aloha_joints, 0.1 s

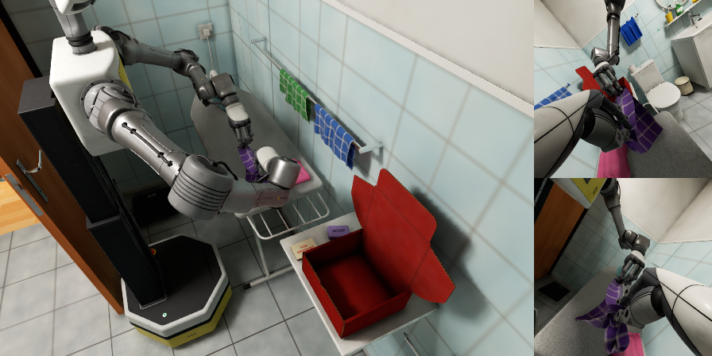R joints 51 86 -93 108 -10 42 56, 455 -274 208, 2 41 -91, 4 91 41, 0, tips 17 42 136, 27 54 136, 6 53 136, -11 51 131. L joints 48 36 -70 126 48 -46 11, 452 -92 197, 3 -25 -97, -10 96 -25, 0, tips 19 -51 131, 26 -63 136, 6 -57 133, -11 -56 131. Torso joints 897. Base. Camera 183 -1079 999, 24 67 -70, 92 -39 -6
[0.844, 0.630, -1.215, 2.199, 0.843, -0.809, 0.200, 0.00, 0.019, -0.051, 0.131, 0.026, -0.063, 0.136, 0.006, -0.057, 0.133, -0.011, -0.056, 0.131, 0.898, 1.507, -1.619, 1.883, -0.172, 0.737, 0.984, 0.00, 0.017, 0.042, 0.136, 0.027, 0.054, 0.136, 0.006, 0.053, 0.136, -0.011, 0.051, 0.131, 0.897, 0.000, 0.000, 0.000]

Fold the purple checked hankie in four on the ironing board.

[0.898, 0.653, -1.194, 2.247, 0.916, -0.822, 0.204, 0.00, 0.020, -0.064, 0.125, 0.023, -0.050, 0.130, 0.006, -0.056, 0.133, -0.011, -0.057, 0.131, 0.930, 1.574, -1.608, 1.947, -0.188, 0.748, 1.035, 0.00, 0.020, 0.068, 0.125, 0.022, 0.040, 0.130, 0.006, 0.045, 0.132, -0.011, 0.051, 0.131, 0.897, 0.000, 0.000, 0.000]
